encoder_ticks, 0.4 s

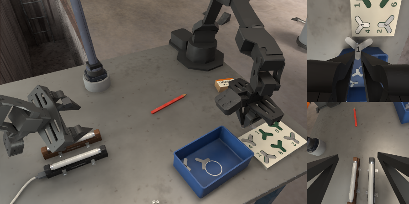R joints 32 4 109 50 66 106, 313 -142 168, -24 68 -70, 96 4 -29, 66. L joints 27 30 69 0 81 -68, 500 241 106, -1 0 -100, 100 -9 -1, 9. Camera 740 -198 598, -62 38 -69, 52 85 0
2415,2091,3283,2618,2796,3252,66,2359,2389,2838,2050,2969,1273,9

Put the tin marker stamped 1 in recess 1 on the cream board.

2415,2091,3283,2618,2796,3252,66,2308,2347,2914,2044,2935,797,5
